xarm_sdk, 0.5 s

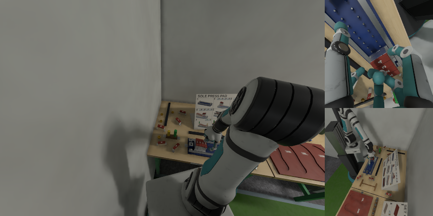R 321 -216 891, 5 11 -99, 37 92 12, 80, tips 0 -107 138, 45 -15 147, -9 -13 117, 13 -18 90, -45 -15 147. Base. Camera 21 168 1574, 71 -16 -69, -23 -97 0
arm.set_servo_cartesian([320.9, -216.4, 890.8, 173.2, 0.1, 158.1])
arm.set_gripper_position(432)
arm.move_thumb(0.0, -107.3, 138.2)
arm.move_index(45.1, -14.7, 147.1)
arm.move_middle(-9.0, -12.5, 116.5)
arm.move_ring(12.6, -17.7, 90.3)
arm.move_little(-44.6, -14.8, 147.0)
base.move(0.0, 0.0, 0.0)

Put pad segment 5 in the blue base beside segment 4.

arm.set_servo_cartesian([310.6, -337.9, 895.9, 186.5, 0.0, 158.1])
arm.set_gripper_position(437)
arm.move_thumb(0.0, -107.0, 138.6)
arm.move_index(45.2, -14.8, 147.1)
arm.move_middle(-10.2, -14.2, 113.0)
arm.move_ring(12.2, -16.8, 93.1)
arm.move_little(-44.3, -14.9, 147.0)
base.move(-0.1, -0.1, 0.0)
